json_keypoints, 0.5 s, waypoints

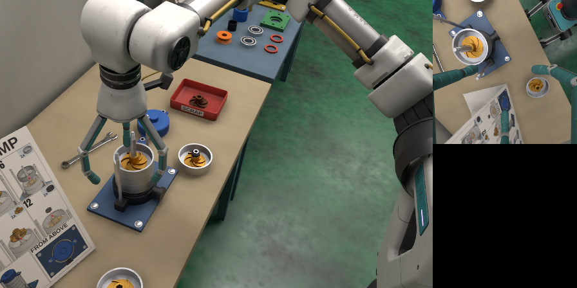R 567 -9 997, 0 0 -100, -41 91 0, 106, tips 0 -59 199, 51 30 200, -51 30 200. Base. Camera 328 430 1573, 12 -69 -71, -95 -29 12
{"arm": {"points": [566.3, -8.2, 1117.4, 592.8, -65.7, 997.6, 540.8, 48.6, 997.1], "thumb": [0.0, -59.3, 199.2], "index": [51.1, 29.7, 199.8], "middle": [-51.1, 29.7, 199.6]}, "base": [0.0, 0.0, 0.000]}

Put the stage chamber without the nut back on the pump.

{"arm": {"points": [530.5, 100.3, 1028.0, 556.2, 42.7, 908.1, 505.1, 157.6, 907.9], "thumb": [0.0, -59.5, 199.2], "index": [51.4, 30.0, 199.7], "middle": [-51.3, 30.1, 199.6]}, "base": [-0.4, -0.4, 0.000]}
